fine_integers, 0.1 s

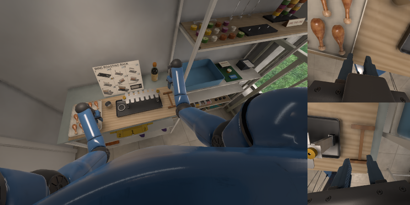R 602 -298 214, 0 0 -100, 27 -96 0, 36. L 486 346 104, 0 -1 -100, 11 -99 1, 28. Base. Head -14 60. Camera 95 -15 904, 49 -12 -87, -24 -97 0
60178,-29770,21376,31098,4333,-65,3602,48631,34580,10379,31263,1694,47,2753,0,0,0,-2442,10472

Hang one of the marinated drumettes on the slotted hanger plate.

60195,-29790,21337,31096,4331,-75,3602,46911,38302,7946,31087,4564,-32,2752,1,-6,3,-2444,10469
